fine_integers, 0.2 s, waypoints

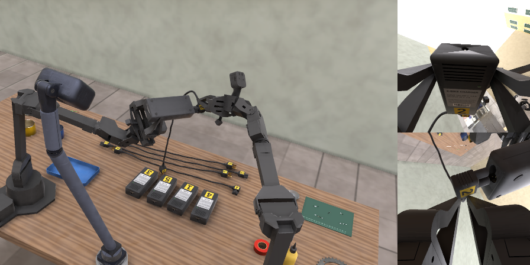R 378 -65 480, 22 95 -21, -89 28 37, 9. L 236 12 482, 2 -60 80, -45 -71 -53, 65. Camera -580 -531 1072, 75 36 -56, 50 -86 10
37779,-6512,48043,-9030,17353,12094,911,23630,1173,48150,2270,-8539,25533,6468

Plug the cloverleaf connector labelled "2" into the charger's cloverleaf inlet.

37299,-6251,48069,-9011,17350,12126,0,23634,1176,48135,2277,-8569,25526,5880
